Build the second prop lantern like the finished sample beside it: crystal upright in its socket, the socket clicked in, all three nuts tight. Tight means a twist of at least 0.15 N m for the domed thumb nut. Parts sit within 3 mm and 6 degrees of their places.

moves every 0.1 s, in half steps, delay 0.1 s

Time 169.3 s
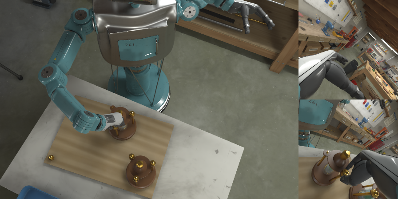C565 R465818361500600500593500538011t515528625i515565626m506543574e402787402 L602735428538515409411477460096t515512623i521394624m504394625e594736522

Rt501511497i502489497m500500498
R502500500500500500500t501518494i502482494m500500497
R500502500t502521493i503480493m500500497
R500504500t502521493i503480493m500500497
R500506500500508500500m500500497
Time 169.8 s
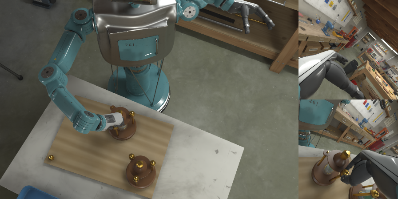C565 R465818361500600500592500538009t515529625i515564625m506543571e402787402 L602735428538515409411477460096t515512623i521394624m504394625e594736522

R500504500500522500500m500500497e477500509
R500504500500532500500m500500497
R500504500500538500500
R500504500500538500500m500500497
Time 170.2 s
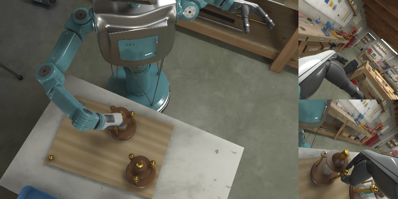C565 R465818361500600500597500525009t515530624i516563625m506543568e398787404 L602735428538515409411477460096t515512623i521394624m504394625e594736522

R500504500500538500500
R500504498500540500500t505520493m500500497
R500504498500540500500e473492513
R500504498500532500500
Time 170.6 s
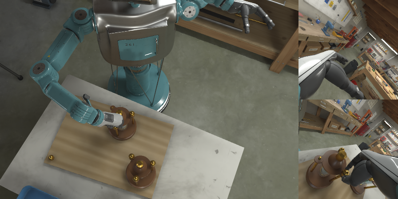C565 R465818362500600500600500498008t512530624i516563625m506544565e392787407 L602735428538515409411477460096t515512623i521394624m504394625e594736522

Rt507521494m500501499
hold
R500504500500502500500
hold
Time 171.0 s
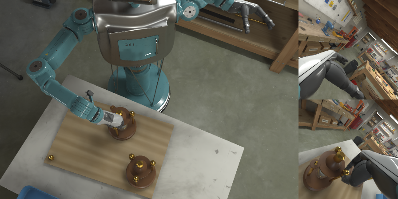C565 R465818361500600500599500484009t513530624i516562625m506544563e389786408 L602735428538515409411477460096t515512623i521394624m504394625e594736522

hold
R500504500500514500500t507521493m500501500
R500504498500528500500
R500504500500536500500
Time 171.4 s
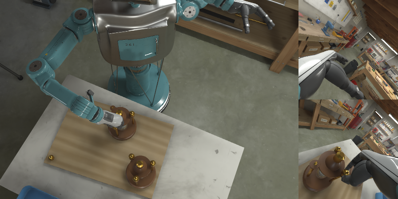C565 R465818361500600500597500477009t513530624i516562625m506545563e387786409 L602735428538515409411477460096t515512623i521394624m504394625e594736522

R500504500500536500500
R502504500502536500500
R502504500502536500500t508521493i502482494
R500504500500536500500e492486505
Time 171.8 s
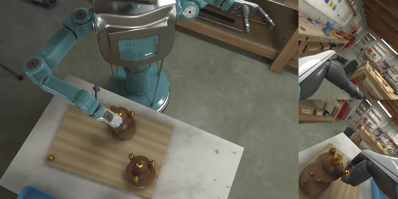C565 R465818361501600500588500452009t513530624i516562625m506545563e385784411 L602735428538515409411477460096t515512623i521394624m504394625e594736522

R500502498500534500500
R500502498500522500500
R500502500500510500500
hold
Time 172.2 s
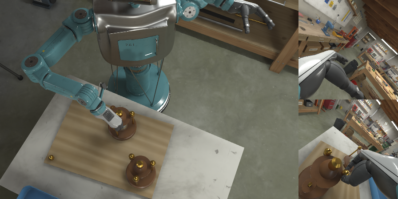C565 R465818361501600500578499437009t513530624i515562625m506545563e384782411 L602735428538515409411477460096t515512623i521394624m504394625e594736522

hold
R502502498500516502500
R500502498500532502500t510521493i503483494
R500502498500538500500
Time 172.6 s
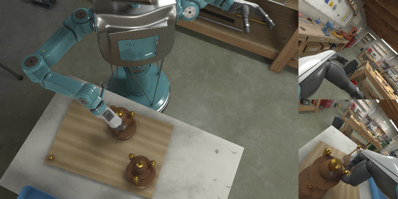C565 R465818361500600500574500433009t513530624i515562625m506545563e384782411 L602735428538515409411477460096t515512623i521394624m504394625e594736522

R502502500500538500500
R502502500500538500500
R502502500500536500500
R502502500500524500500t515521493
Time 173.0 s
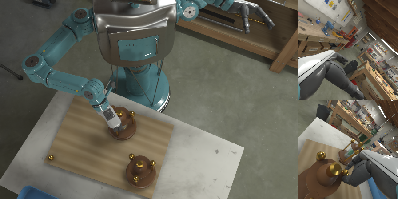C565 R465818361500600500551500414008t510530624i517562625m506545563e386781410 L602735428538515409411477460096t515512623i521394624m504394625e594736522

hold
hold
R500500500t513516496i501487496
R500498500500500500500t505505499i500496499
R500496500500494500500t500499500i500501500
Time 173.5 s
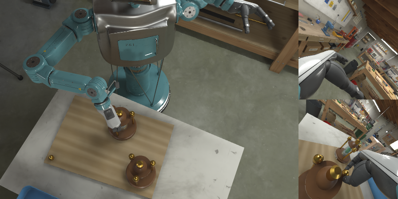C565 R465818361500600500546500411008t509531624i517562625m506545563e387780410 L602735428538515409411477460096t515512623i521394624m504394625e594736522

R500496500500482498500t500499500i500501500
R498498500502454500500t500499500i500502500
R498500500502424500500t500498500i500502500e489508507
R500500498500410500500t501495500i500504500m500499502
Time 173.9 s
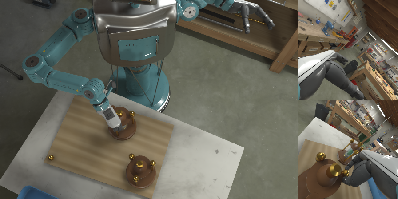C565 R465818361500600500560500420011t509528624i517564626m506545563e385781410 L602735428538515409411477460096t515512623i521394624m504394625e594736522

R502500500498414498500t503496500i499504500m500499505
R502500500500444498500t505498500i499503500m500500506
Ri499501500m500500506
R500500500500496500500t503500501m500500505
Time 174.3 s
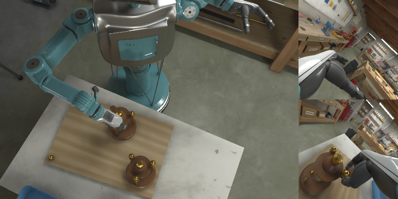C565 R466818361501600500593500464017t511524624i516569626m506544567e386784410 L602735428538515409411477460096t515512623i521394624m504394625e594736522

R500500502m500500502
Rt501500500m500500502
Rt501504500i499497500m500499503
Rt501507500i500495500
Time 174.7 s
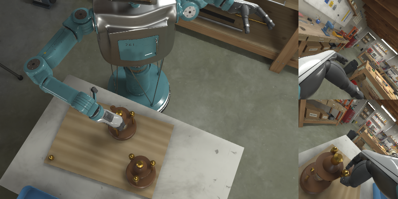C565 R466818361501600500594500466017t514525625i516569626m507544572e386784410 L602735428538515409411477460096t515512623i521394624m504394625e594736522

Rt501506500i500494500
Rt501500500i500494500
Rt501503499i500497499
Rt501511497i501491497m500500499
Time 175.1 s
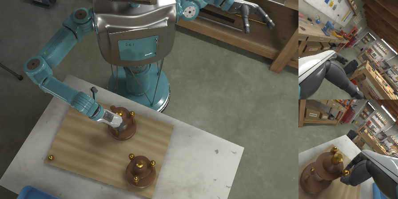C565 R466818361501600500594500466011t515527625i515564626m507543574e386784410 L602735428538515409411477460096t515512623i521394624m504394625e594736522

Rt501519495i502485495m500500497
Rt502523493i503481493
Rm500500497
R500502500t502518495i503484495m500500497
R500504500500504500500t501512497i502490497m500500497
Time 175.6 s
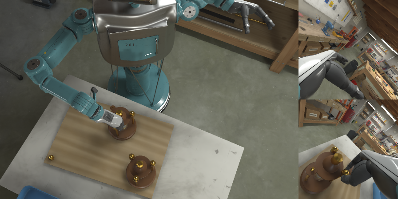C565 R465818361500600500594500466009t515529625i515563625m507544571e386784410 L602735428538515409411477460096t515512623i521394624m504394625e594736522

R500504500500516500500t501510498i501492498m500500497
R500504500500528500500t501512497i501490497m500500497
R502504500500536500500t502515496i502488496m500500497
R500504500500538500500t502517495i502486495m500500497
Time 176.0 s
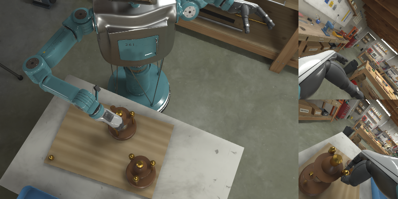C565 R465818361501600500588499453010t514529625i515563625m507544567e385784410 L602735428538515409411477460096t515512623i521394624m504394625e594736522

R500504500500538500500t504519494i502485495m500500497e494486505
R500504498500536500500t505520493i502483494
R500502498500524500500t507521493i503483494m500501498
hold
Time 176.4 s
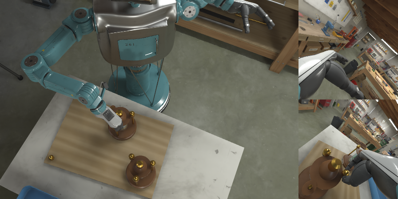C565 R466818361501600500574499432008t511530624i515562625m507544564e384782411 L602735429538515409411477460096t515512623i521394624m504394625e594735522

hold
hold
R500502500500514500500
R502502500500528500500t509520494
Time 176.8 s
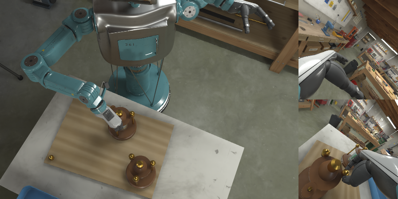C565 R465818361501600500572499430008t511530624i517562625m507545563e384781411 L602735428538515409411477460096t515512623i521394624m504394625e594735522

R502502500500534502500
R502502500500534500500
R500502498500534500500t511520493
R500502498500532500500
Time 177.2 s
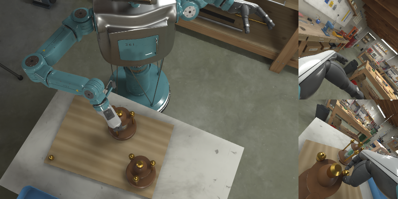C565 R466818361500600500551500414007t509530623i517561625m507545563e386780410 L602735428538515409411477460096t515512623i521394624m504394625e594735522

R500502500500520500500t514520494
R502502500500508500500
Rt516520494
hold
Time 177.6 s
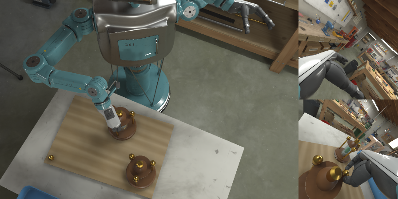C565 R466818361500600499543499410008t507530623i517561625m507545563e387780410 L602735428538515409411477460096t515512623i521394624m504394625e594735522

Rt513516496i500488496
Rt505505499i500496499
R500500502t500499500i500501500
Rt500499500
R500500500t501498500i500502500
Rt501497500i500502500
Rt502496500i501503500
Rt502496500
R500490500t504493500i500505500m500499502
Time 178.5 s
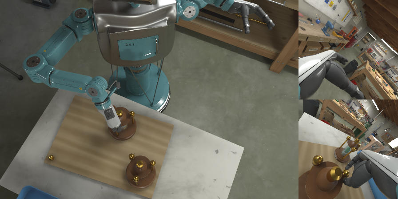C565 R466818361500600500543500410012t507527623i518565625m507545563e387780410 L602735428538515409411477460096t515512623i521394624m504394625e594735522

R498468500t506488501i499511501m500499506e504480500
R485452494500504500500t505491501i497510500m500498507e498472504
R460452486500506500500t504495501i498507500m499499507
R433468477500508500500m499500505
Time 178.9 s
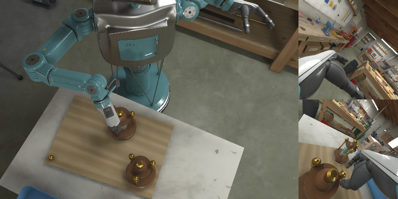C565 R463811360500600500541500409028t513516624i516576625m507543569e385776411 L602735428538515409411477460096t515512623i521394624m504394625e594736522

R414490471500510500500m500501504
R406508468500510500500
R404518468500510500500t501500500
R406526468500512500500e458512537
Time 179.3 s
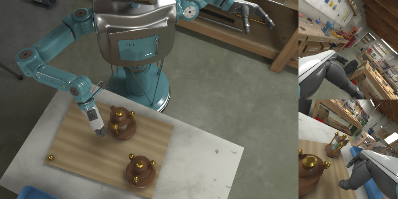C565 R445810354500600500535500406030t514515624i516577625m506543574e376778418 L602735428538515409411477460096t515512623i521394624m504394625e594736522

R408532468500512500500
R408534468500510500500
R408538468500510502500
R410542470500510502500
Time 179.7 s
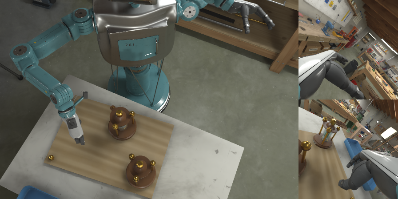C565 R425817347501600500527500404030t515515624i516577625m507544574e369782424 L602735428538515409411477460096t515512623i521394624m504394625e594736522

R412544472500510500500
R414546471498510500500
R414550471498512500500
R418556471500512500500
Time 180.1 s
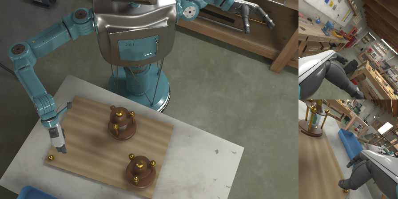C565 R409825342500600500521500402030t515515624i516577625m507544574e366785428 L602735428538515409411477460096t515512623i521394624m504394625e594736522

R423560474500510500500e496510504
R437558479500508502500
R458548485498508502500
R479536492
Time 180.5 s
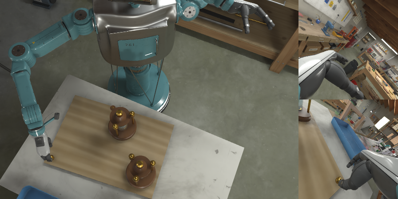C565 R392839336500600501513501401030t515515624i516577625m507544574e366788428 L602735428538515409411477460096t515512623i521394624m504394625e594736522

R492518497
hold
hold
R500516500500492500500t500502500i499498500
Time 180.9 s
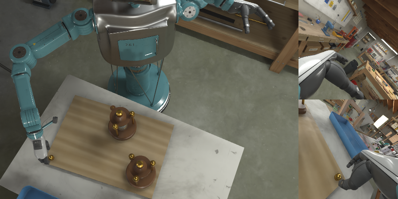C565 R390842335500600500511500401030t515515624i516577625m507544574e366789428 L602735428538515409411477460096t515512623i521394624m504394625e594736522

R500532500500480500500t500505500i499496500
R498542500500476500500i500495500
R500542498500478498500t500505500i500495500
R500534500500486500500t500504500i500495500
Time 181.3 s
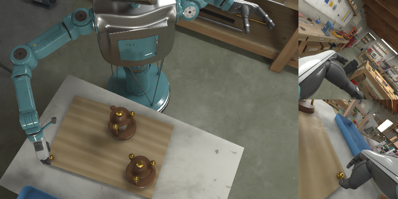C565 R390849335500600500525500403024t515520624i515573625m507544574e367792428 L602735428538515409411477460096t515512623i521394624m504394625e594736522

R500524500500494500500t500504500i500495500
R500512500t500504500i500495500
R500504500t500504500i500495500
Rt500504500i500495500
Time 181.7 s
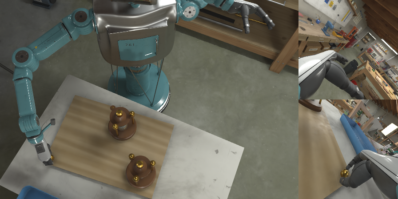C565 R390853335500600500529500404016t515524624i515567625m507544574e367793427 L602735428538515409411477460096t515512623i521394624m504394625e594736522

Rt500504500i500495500
Rt500504500i501495500
Rt499500500i500497500
R500492500t500504499i501495499
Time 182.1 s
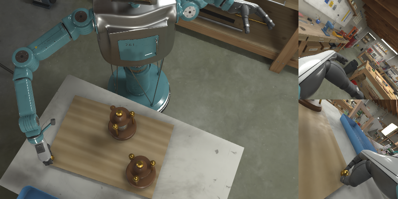C565 R390853335500600500529500404011t515527625i515563626m507544574e367793427 L602735428538515409411477460096t515512623i521394624m504394625e594736522

R500484500t501510497i501491497m500500497
R500470500t502514496i502488496
R500462500m500500497
R500464500t501514497i502487496m500500497
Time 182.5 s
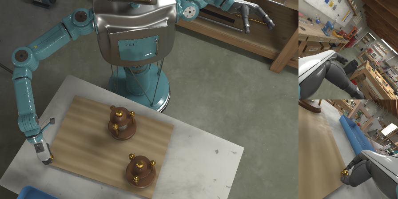C565 R390849335500600500529500404009t515529624i516562625m507544571e367792428 L602735428538515409411477460096t515512623i521394624m504394625e594736522

R500470500t501513497m500500497
R500484500m500500497
R500494500
Rm500500497
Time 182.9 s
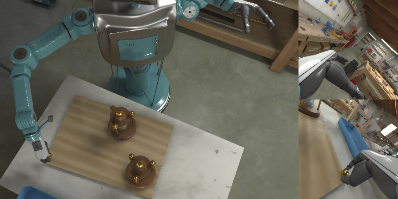C565 R390844335500600500529500404009t515529624i516562625m507544568e366791428 L602735428538515409411477460096t515512623i521394624m504394625e594736522

hold
R502496502
R517484512500502500500m500500497
R535468522500504500500
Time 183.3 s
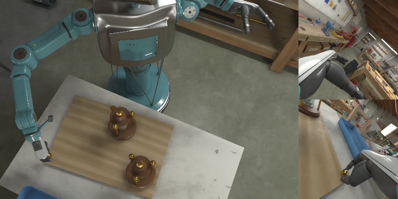C565 R390843335500600500529500404009t515529624i516562625m507544566e366790428 L602735428538515409411477460096t515512623i521394624m504394625e594736522

R552454536500504500500
R567448545500506500500m500501499e486476520
R574446548500506500500
R576448550502506500500
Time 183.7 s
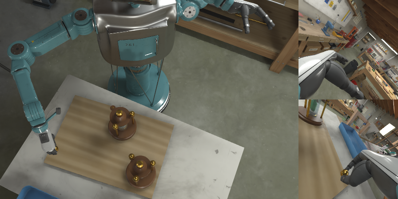C565 R400835342500600499526499403009t515529624i516562625m507544563e363787432 L602735428538515409411477460096t515512623i521394624m504394625e594736522

R578450552502506500500
R578450552502506500500
R578452554500506500500
R578454554500506500500
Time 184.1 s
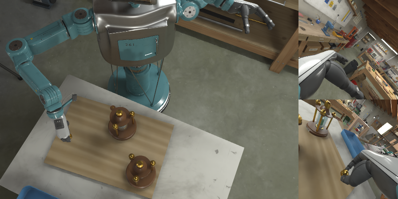C565 R419822355500600500520500402009t515529624i516562625m507545563e364783431 L602735428538515409411477460096t515512623i521394624m504394625e594736522

R580458553502506500500
R582460553502506500500e526474467
R582462553502506500500
R583464555502506500500
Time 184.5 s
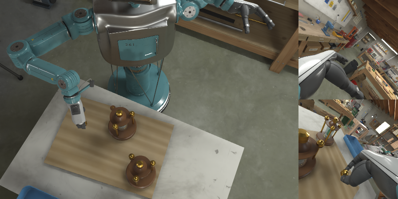C565 R436813366500600499516500401009t515529624i516562625m507545563e370778424 L602735428538515409411477460096t515512623i521394624m504394625e594736522

R585472555502506500500
R585480555500506500500
R576496552500504500500
R563514543500504500500e550486464
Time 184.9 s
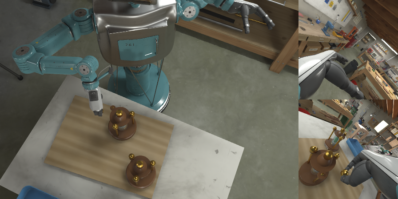C565 R454808378500600499511499401009t515529624i516562625m507545563e381774414 L602735428538515409411477460096t515512623i521394624m504394625e594736522

R541532528502504500500e536496476
R519538512
R505526506
R500510502500500498500
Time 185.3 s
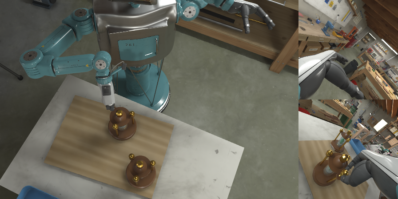C565 R461815383499600500509500400009t515529624i516562625m507545563e386774411 L602735428538515409411477460096t515512623i521394624m504394625e594736522

hold
Rt503513497
hold
hold
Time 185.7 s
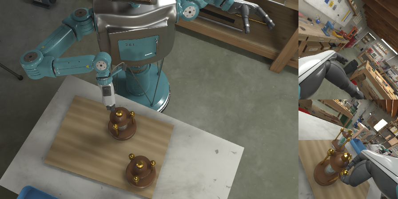C565 R461815383500600500509500400009t515529624i516562625m507545563e385775411 L602735428538515409411477460096t515512623i521394624m504394625e594736522

R500502500
R500506500
R500508500
R500510500t500513496
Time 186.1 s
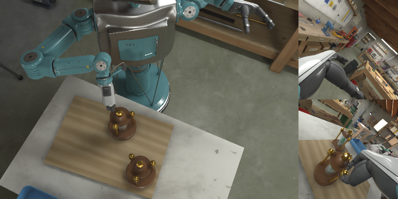C565 R461815383500600500509500400009t517529624i516562625m507545563e385775411 L602735428538515409411477460096t515512623i521394624m504394625e594736522

R500510500
R500508500
hold
hold
